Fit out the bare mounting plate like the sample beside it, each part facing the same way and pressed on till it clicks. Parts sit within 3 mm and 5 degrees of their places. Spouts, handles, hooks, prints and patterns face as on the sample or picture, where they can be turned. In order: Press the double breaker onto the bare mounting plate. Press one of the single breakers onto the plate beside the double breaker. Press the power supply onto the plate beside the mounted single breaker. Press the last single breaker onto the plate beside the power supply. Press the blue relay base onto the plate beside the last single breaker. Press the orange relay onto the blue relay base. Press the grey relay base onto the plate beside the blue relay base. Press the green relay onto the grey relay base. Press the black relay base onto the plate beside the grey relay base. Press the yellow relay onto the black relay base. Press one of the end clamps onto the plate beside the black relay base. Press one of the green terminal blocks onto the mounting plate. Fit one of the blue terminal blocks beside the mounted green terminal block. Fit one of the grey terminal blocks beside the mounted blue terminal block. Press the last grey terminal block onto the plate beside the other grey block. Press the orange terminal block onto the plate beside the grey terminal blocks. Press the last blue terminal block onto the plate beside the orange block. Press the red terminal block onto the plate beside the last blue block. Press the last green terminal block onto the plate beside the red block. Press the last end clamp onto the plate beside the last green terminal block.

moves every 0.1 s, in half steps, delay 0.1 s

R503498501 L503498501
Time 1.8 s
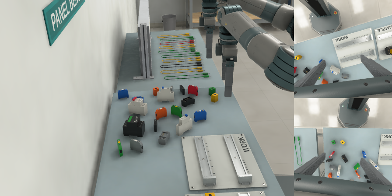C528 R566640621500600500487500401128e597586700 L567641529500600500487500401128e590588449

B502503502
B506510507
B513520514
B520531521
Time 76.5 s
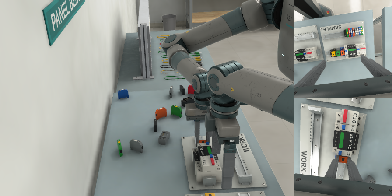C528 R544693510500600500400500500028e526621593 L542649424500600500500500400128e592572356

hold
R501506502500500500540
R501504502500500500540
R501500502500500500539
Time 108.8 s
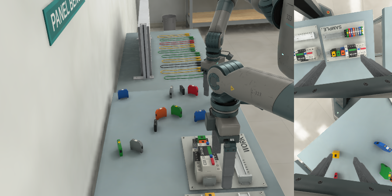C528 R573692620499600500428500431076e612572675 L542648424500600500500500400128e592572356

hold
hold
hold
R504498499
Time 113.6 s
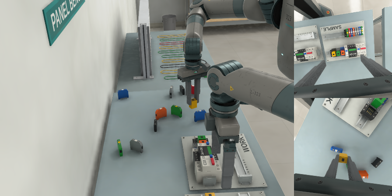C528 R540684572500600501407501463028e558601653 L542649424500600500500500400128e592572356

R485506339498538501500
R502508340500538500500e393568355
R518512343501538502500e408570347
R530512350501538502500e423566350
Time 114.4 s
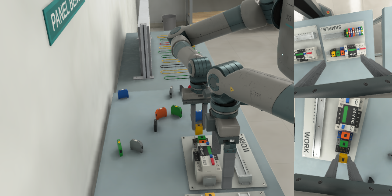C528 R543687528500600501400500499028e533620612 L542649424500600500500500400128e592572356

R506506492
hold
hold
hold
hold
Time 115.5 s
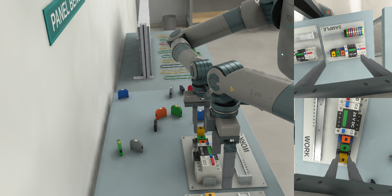C528 R544688528500600501400500500028e533621611 L542649424500600500500500400128e592572356

hold
R503506495
R503512489
R503518489
R501518491
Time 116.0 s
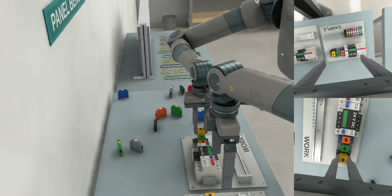C528 R544689527500600501400500500028e533622611 L542649424500600500500500400128e592572356

R503520497498500501500
R502526499
R503536501
R503546503
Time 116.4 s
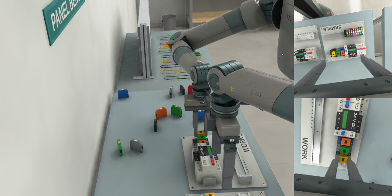C528 R544692525499600500400499500028e534624610 L542649424500600500500500400128e592572356

R503542503
hold
hold
R503538503
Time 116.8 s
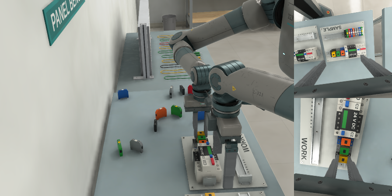C528 R544692525499600500400499500028e534624610 L543649424500600500500500400128e592572356

R503524503
R503510503
R503508503
hold
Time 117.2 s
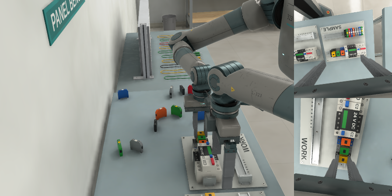C528 R544692525499600500400499500028e534625610 L542649424500600500500500400128e592572356

hold
hold
hold
hold
R503506503499500498540
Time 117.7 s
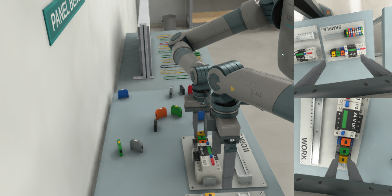C528 R544692525499600500400499500028e534624610 L542648424500600500500500400128e592572356

R503502503499500498540
R503500503500500500539
R503490501500500500500
R503478501
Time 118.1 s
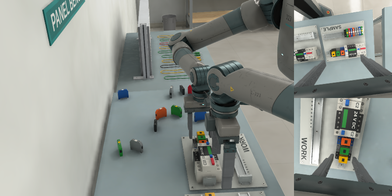C528 R544693526500600500400500500070e534625610 L542649424500600500500500400128e592572356

R499464503500498500500
R487450512500488500500
R471444528500472500500e483438526
R441454552500446500500e490416554
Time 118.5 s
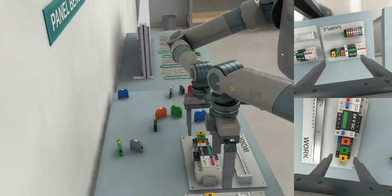C528 R543687526500600500400500497076e532620611 L542649424500600500500500400128e592572356

R415468575500420500500e501406575
R398490589500406500500
R392506595500400500500
R390518596500398500500
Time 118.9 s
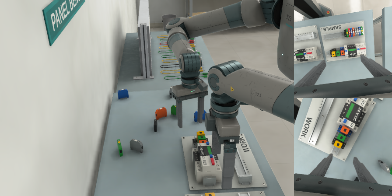C528 R530683538500600500410500456076e534606624 L542649424500600500500500400128e592572356

R390526596500396500500
R390528596500396500500
R392534597500396500500
R392536595501398502500
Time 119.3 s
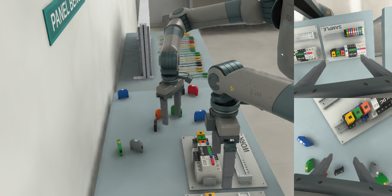C528 R512687553501600500448500415076e538601632 L542649424500600500500500400128e592572356

R411538578501416502500
R438536555501440502500
R469526529501466502500
R487514512
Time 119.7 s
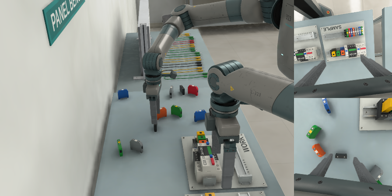C528 R498693565501600500489500401076e540600635 L542649424500600500500500400128e592572356

hold
hold
hold
hold
hold
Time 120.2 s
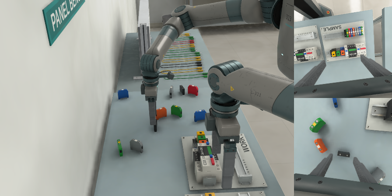C528 R497694566500600500493500400076e540601635 L542649424500600500500500400128e592572356

R504498499
hold
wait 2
R502512499
R502526499498502501500
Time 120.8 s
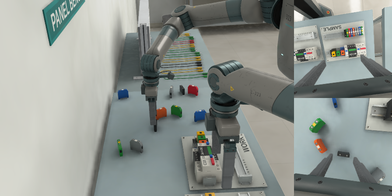C528 R497695566500600500493500400076e540601634 L542649424500600500500500400128e592572356

R502540499
R502546499
R502542499500500500500
R503532501
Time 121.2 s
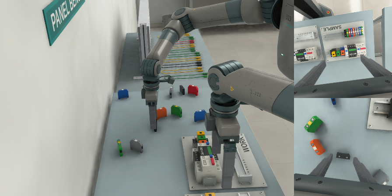C528 R497702565500600500493500400076e540604633 L542649424500600500500500400128e592572356

R502518499
hold
hold
hold
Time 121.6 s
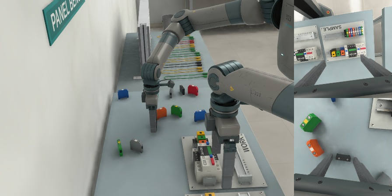C528 R497704565500600500493500400076e540606633 L542649424500600500500500400128e592572356

hold
R503498501500500500460
R503498501500500500460
R503498501500500500460
R502498499500500500460
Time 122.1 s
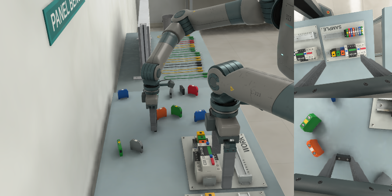C528 R497704565500600500493500400048e540606633 L542649424500600500500500400128e592572356

R502498499500500500490
R502498499500500500490
R502488499500500500490e495490497
R502470499
R511450494501508502500
R527438485500524500500
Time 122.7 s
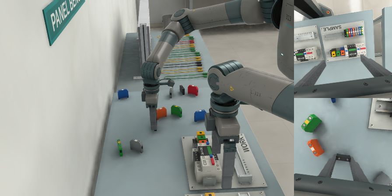C528 R497701565500600500492500400048e539603633 L542649424500600500500500400128e592572356

R552438467500546500500e504498507
R582448449500572500500e511530503
R603460434500592500500e511548494
R614476428500602500500e505552482
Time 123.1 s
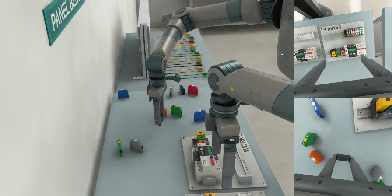C528 R508692558500600500460500408048e541605634 L542649424500600500500500400128e592572356

R615486426500606500500
R617498425499606498500
R618504423499608498500
R617512425499608498500
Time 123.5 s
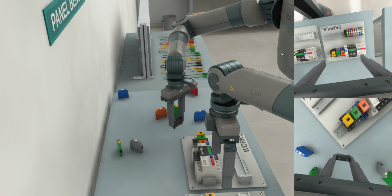C528 R526691546500600500416500445048e540614629 L542649424500600500500500400128e592572356

R611520427500602500500
R596526438498588501500
R568530457498562501500
R539526477498536501500
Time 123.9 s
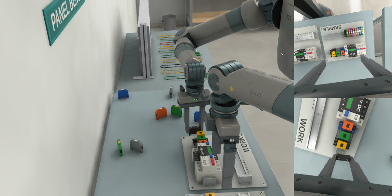C528 R540694536500600500401500489048e540624622 L542649424500600500500500400128e592572356

hold
R506508498
hold
hold
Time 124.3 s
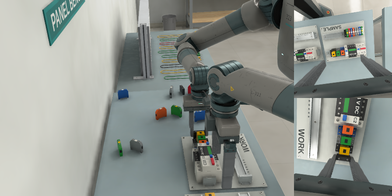C528 R543697534500600500400500500048e542629619 L542649424500600500500500400128e592572356

hold
R505506494
R505512490
R505518490502502499500
R502520493
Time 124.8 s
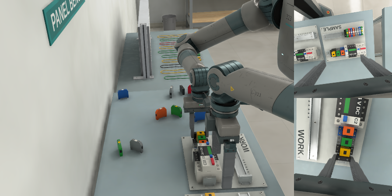C528 R544699533500600500400500500048e542630618 L542649424500600500500500400128e592572356

R501522497
R502526499
R503532501498500501500
R503538501
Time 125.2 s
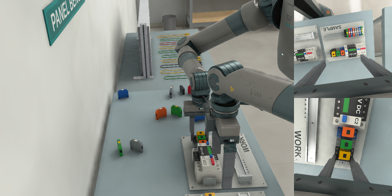C528 R544702532500600500400500501048e543632617 L542649424500600500500500400128e592572356

R503538503
R503536503
R503522503
R504508501
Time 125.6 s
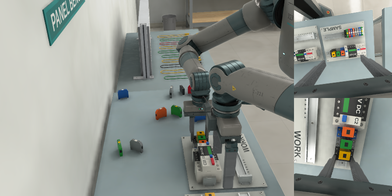C528 R544702532500600500400500501048e543632617 L543649424500600500500500400128e592572356

R504506501
hold
hold
hold
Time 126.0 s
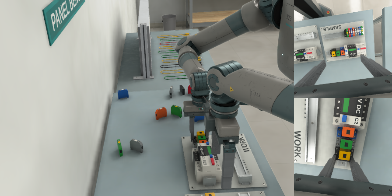C528 R544702532500600500400500501048e543632617 L542649424500600500500500400128e592572356

hold
hold
R504504501500500500528
R504502501
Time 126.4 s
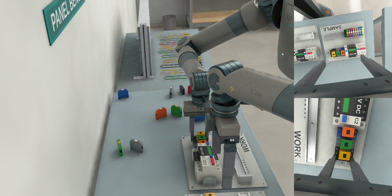C528 R544702532500600500400500501065e543632617 L542649424500600500500500400128e592572356

R503496501
R501486502
R501468504
R500448506
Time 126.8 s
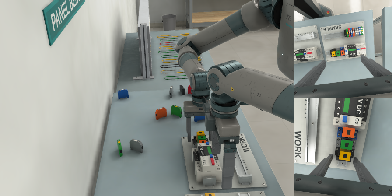C528 R544701532500600500400500501076e543632617 L542649424500600500500500400128e592572356

R495434525500508500500e485460519
R486432548500516500500
R473446593502530499500
R463462629500542500500
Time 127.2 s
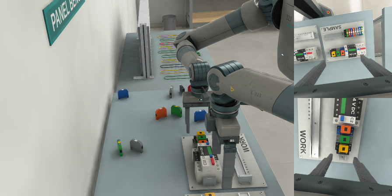C528 R542691538500600500400500508076e542625623 L542649424500600500500500400128e592572356

R455480657500552500500
R451490671500556500500
R450496673500556500500
R447498672500556500500
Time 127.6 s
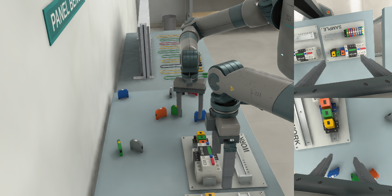C528 R534689564500600500407500536076e556614646 L542648424500600500500500400128e592572356

R451502664500554500500e590424593
R455506649500550500500
R468508613501538502500
R481508573503524501500
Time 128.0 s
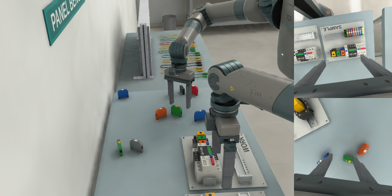C528 R527689589500600499421501561076e570603660 L542648424500600500500500400128e592572356

R491506537
hold
hold
R502498499500500500500
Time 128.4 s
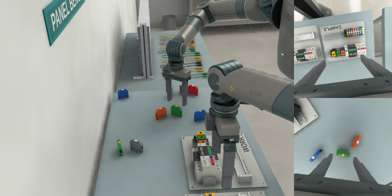C528 R525690593500600500424500565076e572602661 L542649424500600500500500400128e592572356

hold
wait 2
R504516499
R504536499
R506556498
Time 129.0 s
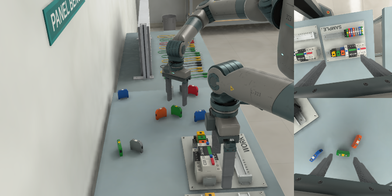C528 R525691593500600500424500565076e572602661 L542649424500600500500500400128e592572356

R504564501
R502558499
R503544501
R502526499
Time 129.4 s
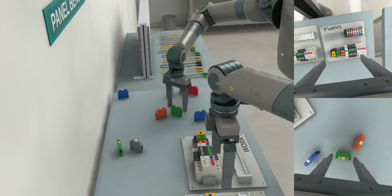C528 R526701593501600500424500565076e571607659 L542649424500600500500500400128e592572356

hold
hold
hold
hold
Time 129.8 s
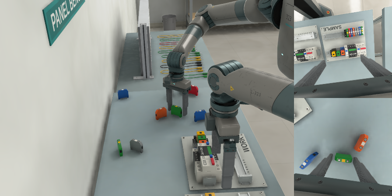C528 R526704593500600500424500565076e571607659 L542649424500600500500500400128e592572356

R502498499498500501460
R502498499498500501460
R502498499500500500460
R502498499501500502490
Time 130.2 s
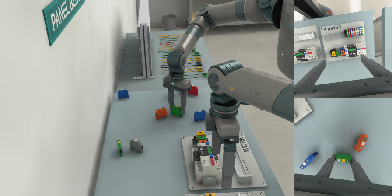C528 R526704593500600500424500565054e572607659 L542649424500600500500500400128e592572356

R502484499501500502490
R503458497500498500490
R509428482500496500500
R522408455500492500500
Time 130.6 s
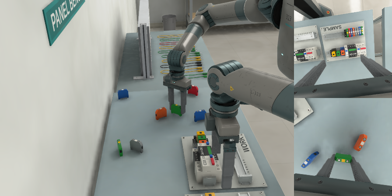C528 R526699593500600500423500564054e572605660 L542649424500600500500500400128e592572356

R535404420500486500500
R553410383500480500500e438514457
R564424356500474500500e416536432
R571442341500472500500e397552405
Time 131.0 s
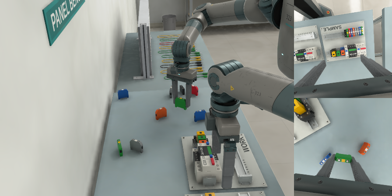C528 R533684577499600500418499557054e565606655 L542648424500600500500500400128e592572356

R574456336501472497500e385562383
R575468334499472498500e384568358
R573472334499470498500e388570338
R573476334500470500500e393566322
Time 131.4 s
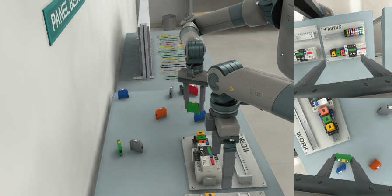C528 R544678550500600500410500543054e546617635 L542649424500600500500500400128e592572356

R575478334500470500500e389530307
R575480334500472500500e389496294
R574484336500470500500e397466285
R574488336499470498500e419466282
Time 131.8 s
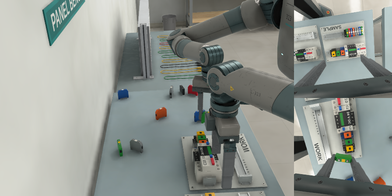C528 R555675523499600500404499528054e528620602 L542649424500600500500500400128e592572356

R575492338499470498500e448482283
R576500335497472499500e468476286
R575518340498472501500e489486298
R569542348498474501500e512504318
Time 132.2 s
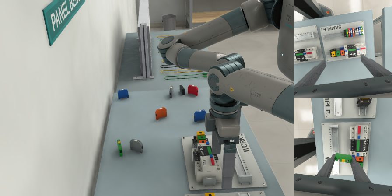C528 R566676497500600501401500512054e521616567 L542649424500600500500500400128e592572356

R558566373498476501500
R543584409
R525590446496490499500
R512588477
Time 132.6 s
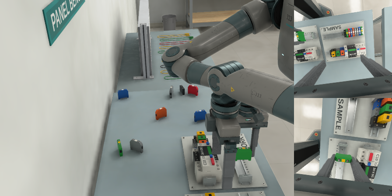C528 R574687479499600501400499501054e526621547 L542649424500600500500500400128e592572356

R505570494
R503544501
hold
hold
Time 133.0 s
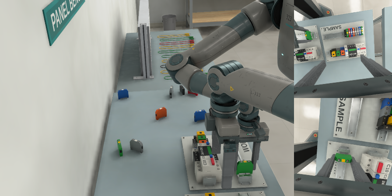C528 R575696478500600500400500500054e528627548 L542649424500600500500500400128e592572356

hold
R501498504
hold
hold
R501498504
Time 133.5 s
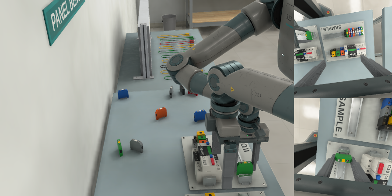C528 R575697478500600500400500500054e528627549 L542649424500600500500500400128e592572356

R499498504
hold
hold
hold
R503504497
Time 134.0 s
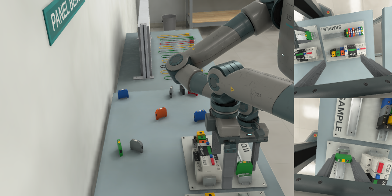C528 R574697478500600500400500500054e528627549 L542649424500600500500500400128e592572356

R503512491
R503518491
R502522493
R501522497
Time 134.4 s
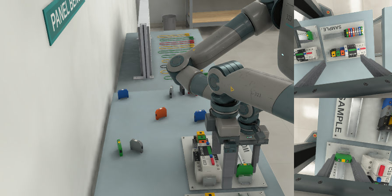C528 R575699477500600500400500500054e529628548 L542649424500600500500500400128e592572356

R502526499
R503532501
R501540504
R501540504501500502500
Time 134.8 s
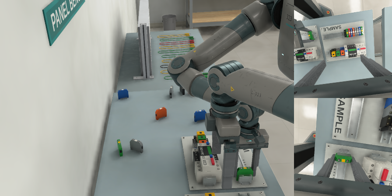C528 R575701476500600500400500500054e530629548 L542648424500600500500500400128e592572356

R501538504
R501522504
R502508506
R502504506
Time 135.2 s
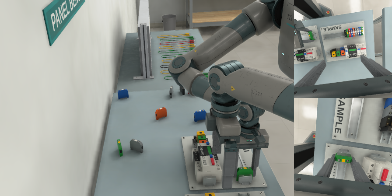C528 R575701476500600499400500500054e530629548 L542649424500600500500500400128e592572356

hold
hold
hold
hold
